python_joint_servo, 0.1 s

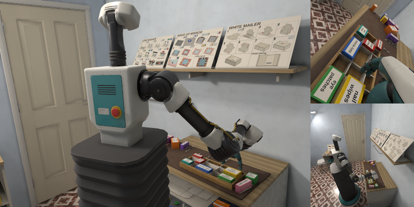R joints 10 39 80 74 -81 -74, 410 -396 101, 0 0 -100, 42 91 0, 88, tips 15 -4 124, 24 98 125, 6 98 125, -10 40 66, -21 39 59. Torso joints 460. Base. Camera -748 -509 699, 88 42 -21, 42 -91 -6
arm.servo_j([0.180, 0.681, 1.394, 1.284, -1.416, -1.288])
arm.gripper.move(0.088)
arm.move_thumb(0.015, -0.004, 0.124)
arm.move_index(0.024, 0.098, 0.125)
arm.move_middle(0.006, 0.098, 0.125)
arm.move_ring(-0.010, 0.040, 0.066)
arm.move_little(-0.021, 0.039, 0.059)
torso.move(0.460)
base.move(0.000, 0.000, 0.000)

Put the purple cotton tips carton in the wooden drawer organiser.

arm.servo_j([0.183, 0.673, 1.403, 1.269, -1.420, -1.277])
arm.move_thumb(0.015, -0.005, 0.124)
arm.move_middle(0.007, 0.099, 0.125)
base.move(0.013, 0.017, 0.028)
